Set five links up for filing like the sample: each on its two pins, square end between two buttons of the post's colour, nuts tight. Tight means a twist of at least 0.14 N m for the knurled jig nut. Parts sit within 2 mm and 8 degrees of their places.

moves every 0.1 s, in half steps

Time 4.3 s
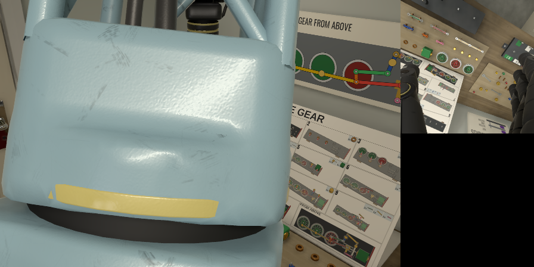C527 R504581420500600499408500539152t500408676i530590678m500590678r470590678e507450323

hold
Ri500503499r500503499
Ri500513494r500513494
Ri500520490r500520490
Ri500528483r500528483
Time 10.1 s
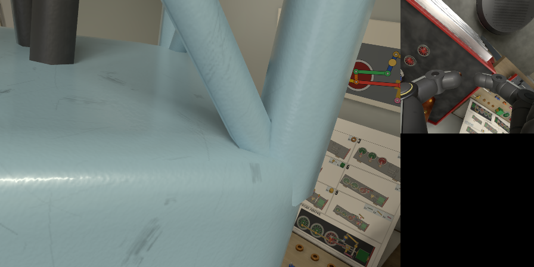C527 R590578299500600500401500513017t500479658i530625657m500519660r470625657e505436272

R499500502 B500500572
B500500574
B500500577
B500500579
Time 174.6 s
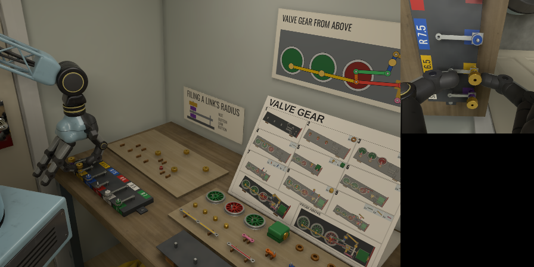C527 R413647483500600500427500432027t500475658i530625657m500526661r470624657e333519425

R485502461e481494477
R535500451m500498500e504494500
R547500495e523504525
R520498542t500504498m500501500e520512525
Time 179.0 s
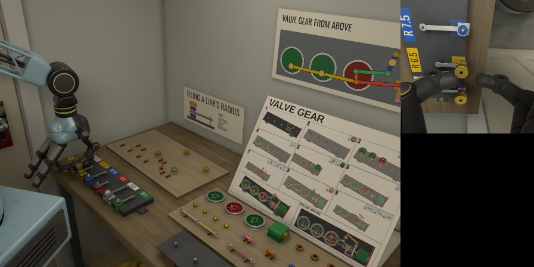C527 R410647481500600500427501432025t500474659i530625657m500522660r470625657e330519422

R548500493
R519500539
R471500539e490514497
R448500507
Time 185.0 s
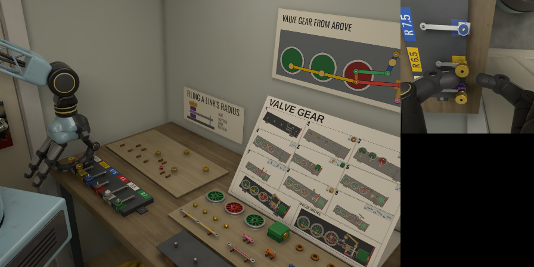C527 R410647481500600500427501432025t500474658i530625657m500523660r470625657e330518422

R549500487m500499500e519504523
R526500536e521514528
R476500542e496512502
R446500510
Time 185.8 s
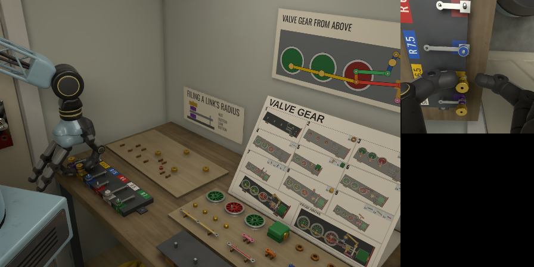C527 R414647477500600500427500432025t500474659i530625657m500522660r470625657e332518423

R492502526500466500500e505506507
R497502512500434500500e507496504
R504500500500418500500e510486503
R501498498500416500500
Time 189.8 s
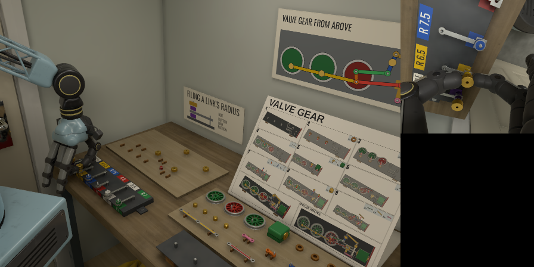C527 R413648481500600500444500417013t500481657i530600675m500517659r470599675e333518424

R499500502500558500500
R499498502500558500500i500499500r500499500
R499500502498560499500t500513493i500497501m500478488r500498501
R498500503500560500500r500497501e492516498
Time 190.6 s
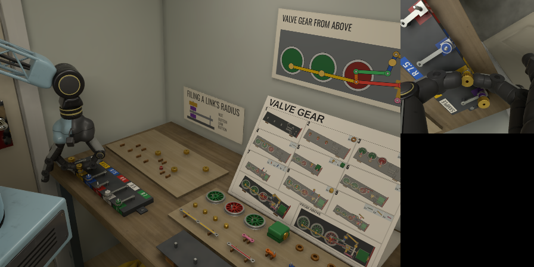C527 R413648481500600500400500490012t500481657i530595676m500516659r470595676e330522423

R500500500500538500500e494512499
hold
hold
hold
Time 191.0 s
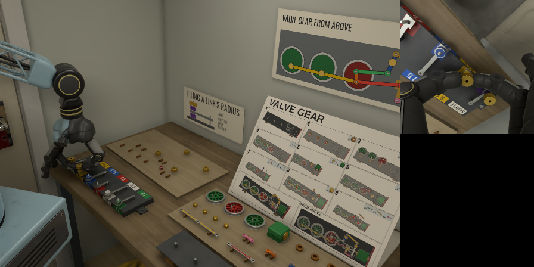C527 R413648481500600500400500506012t500481657i530595676m500516659r470595676e329524423

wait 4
Rt500508496m500486493
Rt500502499m500496499
Rt500499500m500499500
Rm500500499
Rt500499500m500500499
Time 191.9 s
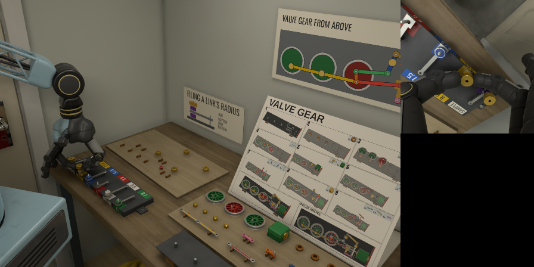C527 R413648481500600500400500506015t500479657i530595676m500518660r470595676e329524423

Rm500500499
Rt500496500m500503500
Rt500494500i500512494m500506500r500512494
Rt500493500i500520489m500507500r500517491
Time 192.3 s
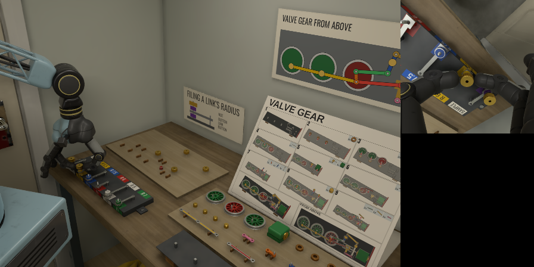C527 R413648481500600500400500507024t500475657i530601673m500522660r470601673e329524423

Rt500497500i500520488m500504500r500517490
Ri500516489m500501500r500516489
Ri500511491r500514490
Rt500501501i500508494r500510492
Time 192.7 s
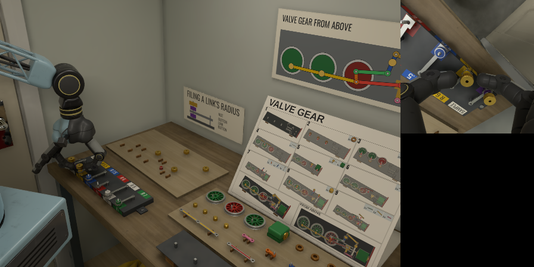C527 R413648481500600500400500507028t500473657i530621660m500525660r470622660e329524423

Ri500505496
R500494500r500503497
R500480500
R507464500500494500500
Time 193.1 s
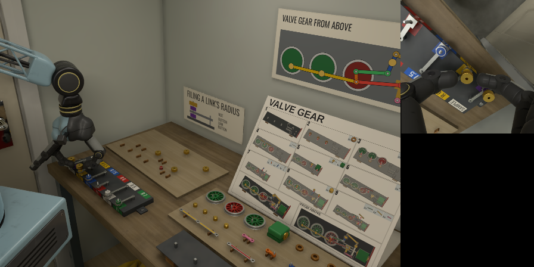C527 R413645481500600500400500506027t500474658i530625657m500524660r470622660e329523423

R524452502500482500500
R546452504500468500500r500504496
R570466506500450500500
R587482509500436500500e561486550
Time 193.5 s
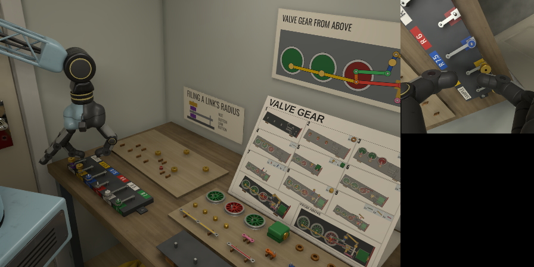C527 R424637482500600501403500477027t500474658i530625657m500524660r470622659e335515425

R593494510500432500500r500504496
R592498509500432500500
R592500509500432500500
R594500509500430500500
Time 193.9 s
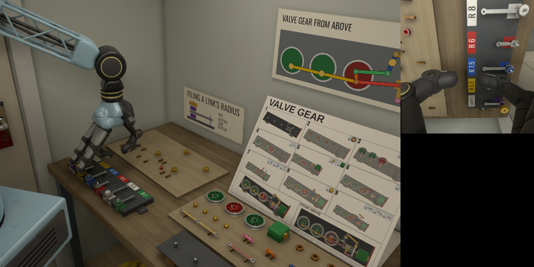C527 R444636484499600500427499432027t500474658i530625657m500524660r470622660e351513437

R596500510500430500500e578496545
R596498510501430498500e578498541
R594500509501428498500e580496537
R596500510500428500500e586494536
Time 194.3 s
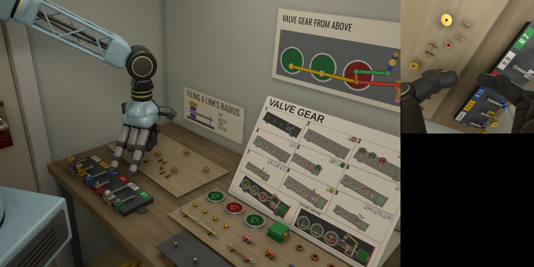C527 R465636486500600499472499404027t500474658i530625657m500524660r470622660e369512446

R594508509500430500500e588498532
R587522509503436499500e584508530
R570538506503446499500
R548546505501464498500
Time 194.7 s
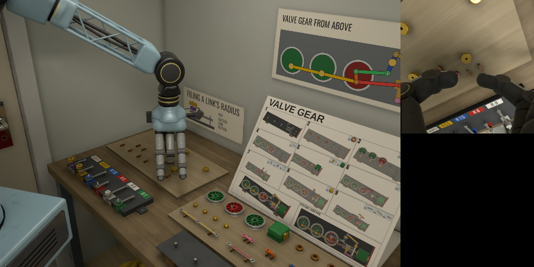C527 R482642488499600500516500401027t500474658i530625657m500524660r470622660e387514453

R525544501501480498500
R509532501
R503518499
R500508500500500500500
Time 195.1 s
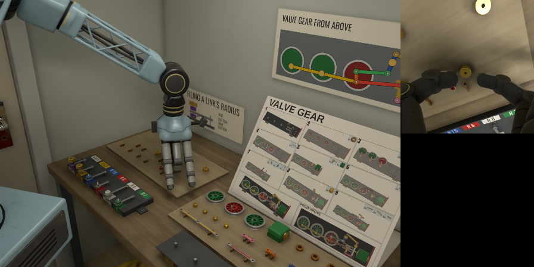C527 R484648488500600500521500402027t500474658i530625657m500524660r470622660e391518456

hold
hold
R500508500
R501516503
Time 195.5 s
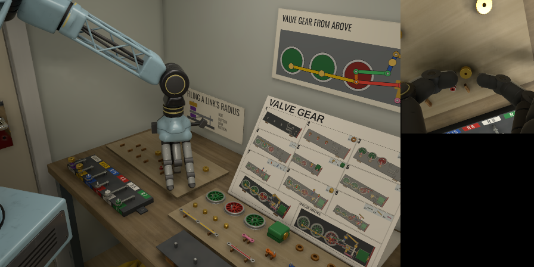C527 R484649488500600500522500402027t500474658i530625657m500524660r470622660e392518456

R501520503
R500518500
R500514500
R500508500
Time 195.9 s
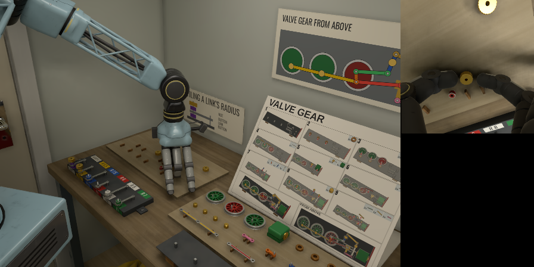C527 R484653488500600500522500402027t500474658i530625657m500524660r470622660e393520457

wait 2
R500500500
hold
Rt500502500m500499501r500503497
Rt500505500m500496501
Rm500495500
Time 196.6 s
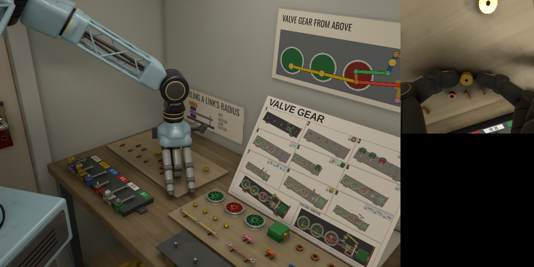C527 R484653488500600500522500402023t500476658i530625657m500522660r470621660e393521457

Rt500504500m500495500
Rt500503500m500495500
Rt500503500m500495500
Rt500499499m500498499r500503497
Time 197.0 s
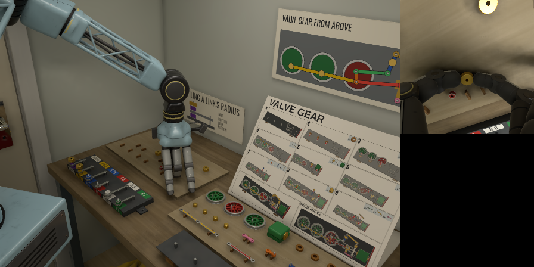C527 R484653488500600500522500402016t500479659i530625657m500518661r470621660e393521457

Rt500501498i500496503m500497497r500499500
R500498500i500494505r500497502
R500482500t500503498i500493506m500496498r500497502
R494462499t500503499i500492506m500496499r500499501
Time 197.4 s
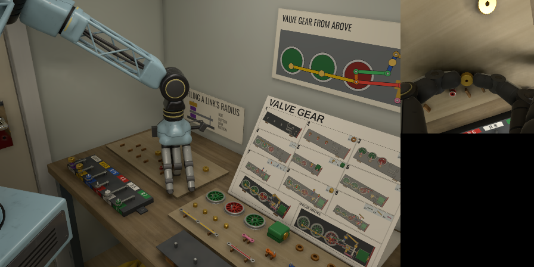C527 R484652488500600500522500402016t500478657i530619662m500518659r470614666e392520457

R474446492500502500500i500493506r500501499
R449440484500504500500e445456471
R416450477500506500500i500496503r500501499e419456460
R389466468500508500500i500499501r500497502e405458449
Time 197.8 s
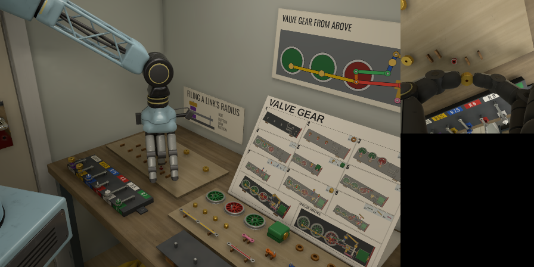C527 R470640485500600501518501402016t500479657i530612668m500518660r470614666e381511451

R373484463500510500500r500495503
R370496461498510499500
R369500463497510501500i500501499r500496502
R370500464499510502500r500496503e405480433
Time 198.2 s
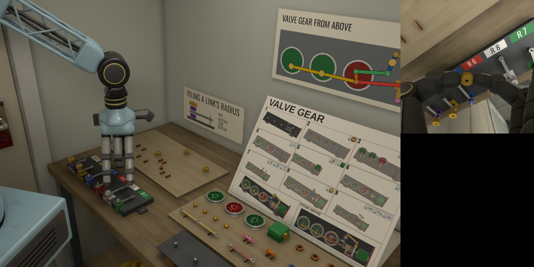C527 R443639477500600501510501401016t500479657i530612668m500518660r470608669e360503437

R383502467499510502500
R400506470498508499500
R430514480r500499500
R458518489499502502500r500501499
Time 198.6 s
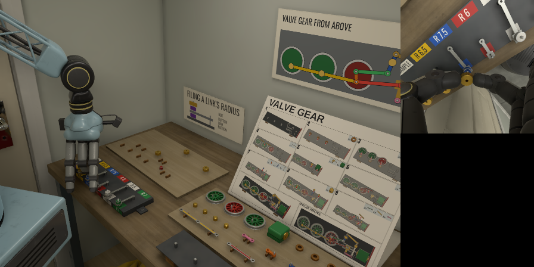C527 R424641471501600500506500400016t500479657i530609669m500518660r470605671e344501425

R484518495
R497512498r500499500
hold
hold
hold
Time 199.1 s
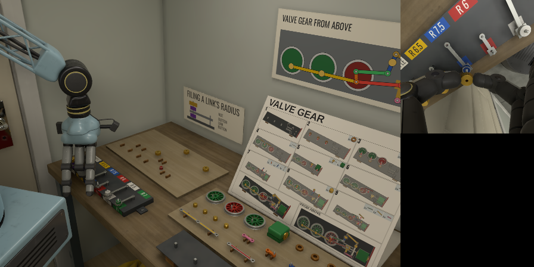C527 R422643471500600500505500400016t500479657i530609669m500518660r470605671e344502425

R502502501
R502506501
R503508499
R501508498
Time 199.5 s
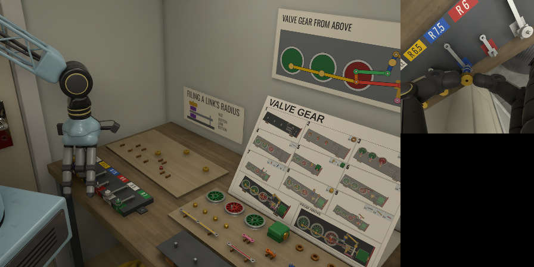C527 R423644471500600500505500400016t500479657i530609669m500518660r470605671e344502426

R501508498
R500508500
R500508500
R500508500
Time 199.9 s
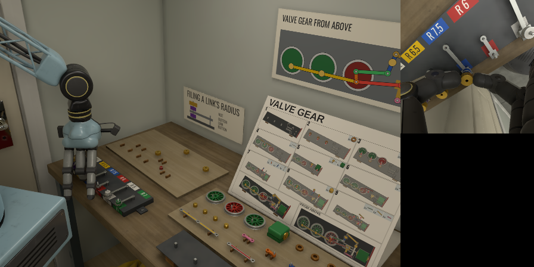C527 R423646471500600500505500400016t500479657i530609669m500518660r470605671e344504426

R500506500500516500500e493512500
R500502500500544500500
R498500499500566500500
R500500500500578500500
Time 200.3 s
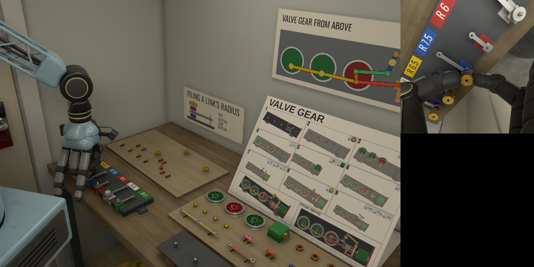C527 R422646471500600500477500403016t500479658i530609669m500518660r470605671e343506426

R500500500500580500500e480522498
R500500500500576500500
R499502502500562500500
R500500500500536500500
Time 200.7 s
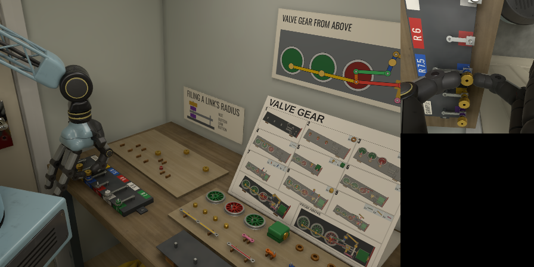C527 R422646471500600500428500431016t500479658i530609669m500518660r470605671e340510426

R500500500
hold
hold
Rt500501500i500503498m500497499
Ri500501499m500499500
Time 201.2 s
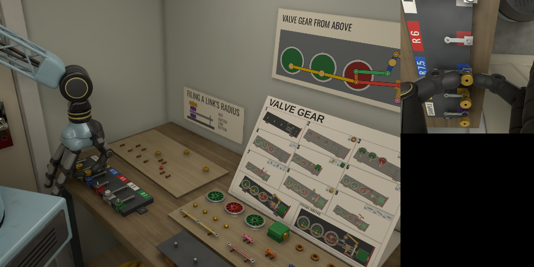C527 R422646471500600500426500432016t500479658i530610669m500518660r470605671e339510426

Rt500499500i500501500m500501500
Ri500499501
Rt500499500m500501500
Rt500498500m500501500
Rt500497500m500502500
hold
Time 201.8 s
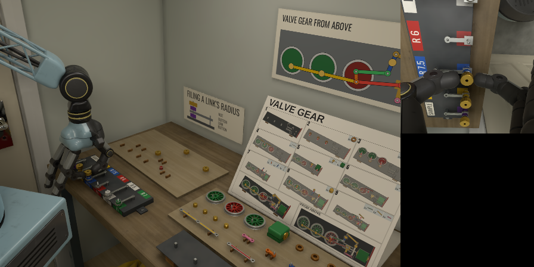C527 R422646471500600500426500432022t500476658i530609669m500521660r470605671e339510426

Rt500499500i500504497m500502500r500505497
Ri500509493r500512493
Ri500510493r500515490
R500502500i500510492r500512491
Ri500507494r500508493
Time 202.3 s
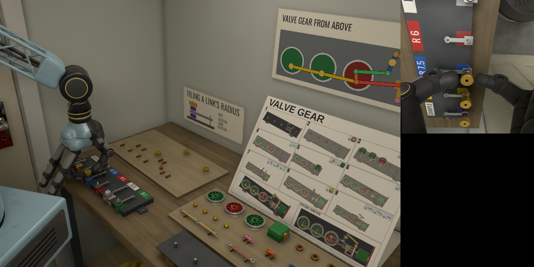C527 R422647471500600500426500432023t500475658i530620662m500522660r470619662e339510426

R502504501i500505496
R506504506i500504496r500503497
R519502516
R513500521
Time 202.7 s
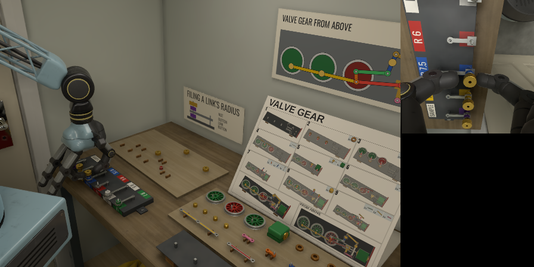C527 R423647472500600500426500432024t500475658i530623658m500523660r470624658e341511428

R476498514
R456500493m500492498
R492500458e487492483
R539500453m500499499e514494508
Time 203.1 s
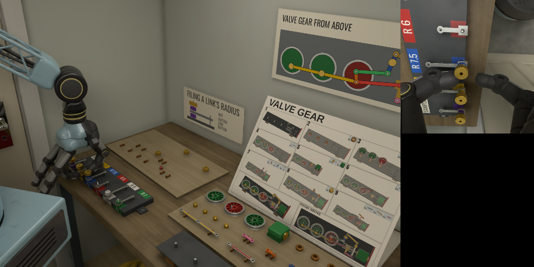C527 R420647471501600500427501432025t500473658i530625657m500522660r470624657e338510425

R547502499t500503499e526506527
R514500543m500501500e515516522
R465500537e483508490
R449498505e469496470
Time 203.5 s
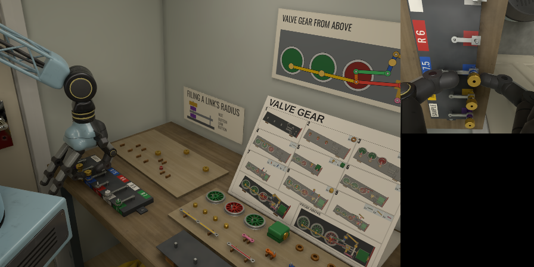C527 R424647473500600500427500432029t500475658i530625657m500528661r470624657e340511427

R493498461m500496499e489488482
R539500453e517490510
R545502498e528504528
R514500543e515516522
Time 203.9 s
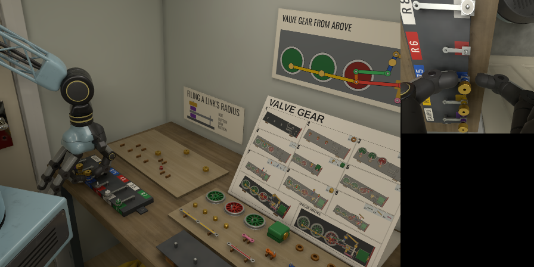C527 R425647469500600500426500432024t500475658i530625657m500522660r470624657e341510428

R466500538t500501500
R450498503
R494498459m500496499
R539500453m500499500
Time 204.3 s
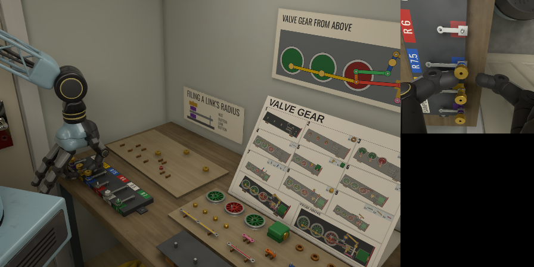C527 R420647471501600500427501432026t500473659i530625657m500522660r470624657e338510425

R545502498e526506527
R514500543e513518521
R466500538e484510491
R450500503e469498470
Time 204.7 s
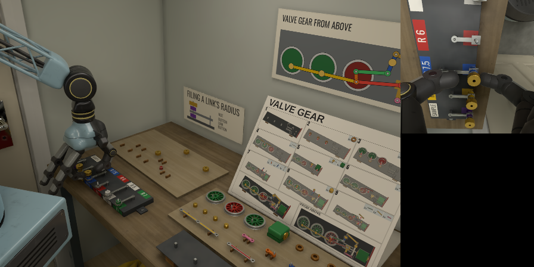C527 R424647473500600500427500432029t500475658i530625657m500527662r470624657e340511427

R493500461e488488484
R539500453e517490510
R547500499e529504526
R514498543e516514521
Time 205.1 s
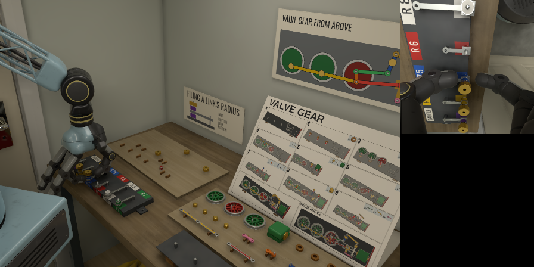C527 R425647469500600500426500432024t500475658i530625657m500522660r470624657e341510428

R465500537e484508491
R450500503e469496470
R494500459e488488484
R539500453e517490510
